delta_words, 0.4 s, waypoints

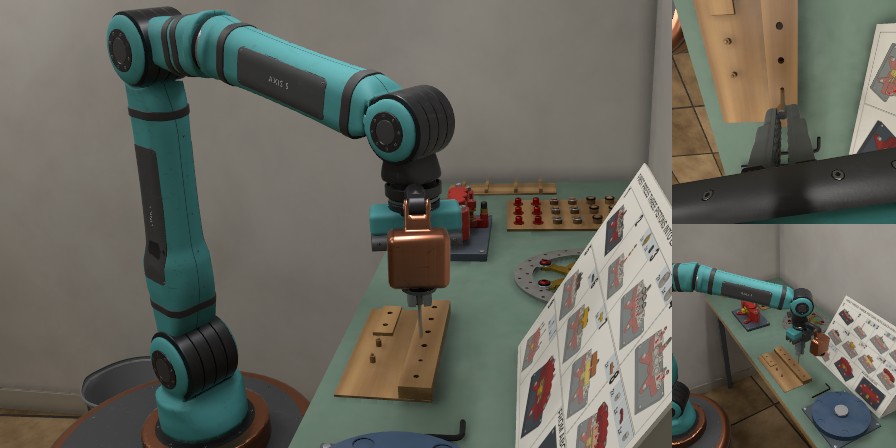R 73 390 828, 0 100 0, 100 0 -6, 8. Camera 505, -3 32 95, 100 9 0

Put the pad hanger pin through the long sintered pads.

R right 47 up 31 away 142 ccw 23 close 8
